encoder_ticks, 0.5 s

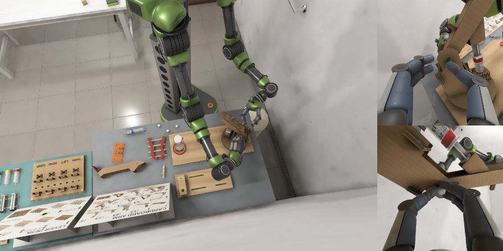R joints 31 28 58 62 -101 -152, 549 -280 959, -24 97 0, -69 -17 71, 4, tips 0 -12 145, 12 8 146, -12 11 146. L joints -19 17 75 71 -93 -23, 540 -174 970, 24 -97 0, -84 -21 -50, 23, tips 0 20 145, 12 -20 146, -12 -20 147. Torso joints 637. Base. Camera 534 -739 2096, -22 30 -93, 82 57 -1
2405,2372,2713,2748,896,314,4,0,-12,145,12,8,146,-12,11,146,1828,2245,2897,2859,988,1785,23,0,20,145,12,-20,146,-12,-20,147,637,0,0,2048

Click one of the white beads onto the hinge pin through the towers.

2403,2368,2716,2749,896,315,17,0,-20,145,12,17,146,-12,18,146,1826,2246,2896,2860,993,1786,26,0,23,146,12,-20,147,-12,-20,146,637,0,0,2048
